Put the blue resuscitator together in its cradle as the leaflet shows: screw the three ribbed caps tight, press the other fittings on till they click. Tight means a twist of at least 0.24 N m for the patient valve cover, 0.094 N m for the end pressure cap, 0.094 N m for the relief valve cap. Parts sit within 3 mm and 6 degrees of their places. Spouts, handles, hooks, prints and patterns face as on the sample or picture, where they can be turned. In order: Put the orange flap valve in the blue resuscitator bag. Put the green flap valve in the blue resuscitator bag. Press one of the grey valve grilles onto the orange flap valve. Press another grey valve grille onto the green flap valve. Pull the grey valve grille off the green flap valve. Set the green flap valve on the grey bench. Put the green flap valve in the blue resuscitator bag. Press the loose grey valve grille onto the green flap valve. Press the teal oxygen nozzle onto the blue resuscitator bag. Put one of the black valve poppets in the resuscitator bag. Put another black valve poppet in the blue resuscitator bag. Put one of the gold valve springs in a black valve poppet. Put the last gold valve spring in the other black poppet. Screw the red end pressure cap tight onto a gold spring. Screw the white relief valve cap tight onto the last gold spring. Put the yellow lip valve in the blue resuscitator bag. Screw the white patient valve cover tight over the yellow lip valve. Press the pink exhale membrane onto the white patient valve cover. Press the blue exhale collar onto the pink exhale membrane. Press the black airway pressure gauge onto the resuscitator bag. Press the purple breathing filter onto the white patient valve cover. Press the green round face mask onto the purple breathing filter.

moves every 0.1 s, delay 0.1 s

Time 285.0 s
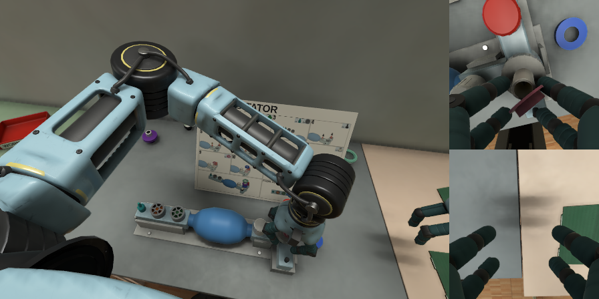C551 R607613284500600500598500481054t519465631i519535631m481534631r481465631e623549209 L532620284500600500589500455026t518520631i519479631m481479631r481521631e467548321

L497499497
L497499497
L497499497
hold
hold
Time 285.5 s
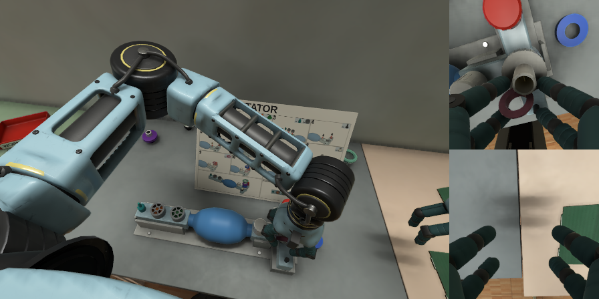C551 R607613284500600500598500481054t519465631i519535631m481534631r481465631e623549209 L532620283500600500589500455026t518520631i519479631m481479631r481521631e467548321

hold
hold
hold
L498500500501500499500
L498499499502500497500
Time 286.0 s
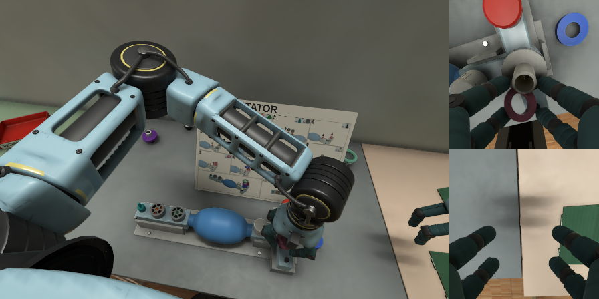C551 R607613284500600500598500481054t519465631i519535631m481534631r481465631e623549209 L532620283500600500589500455026t518520631i519479631m481479631r481521631e467548321

L498498499504500496500
L499498499505500494500
L499498499505501494500
L498498500506501493500t500501500
L498497500506501492500
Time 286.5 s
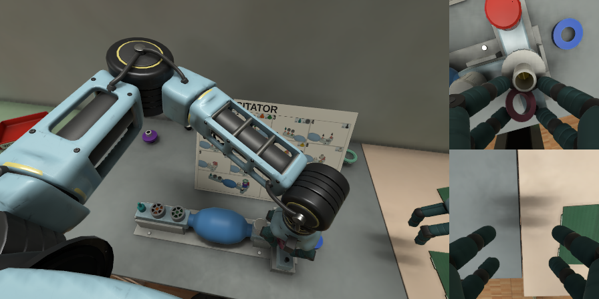C551 R607613284500600500598500481054t519465631i519535631m481534631r481465631e623549209 L532620283507600506589497454026t518520631i519479631m481479631r481521631e466547321

L498497500507500491500
L498497499507500491500
L498497498507501491500
L498497498507501491500
L498497499508501491500
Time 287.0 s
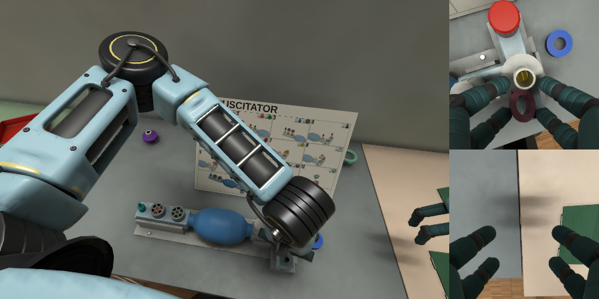C551 R607613284500600500598500481054t519465631i519535631m481534631r481465631e623549209 L532619283519597516588490453026t518521631i519479631m481479631r481521631e464545322

L497498500508500490500
L497498499508500490500
L497498499507501491500
L497498499507501492500
L497498499507501492500
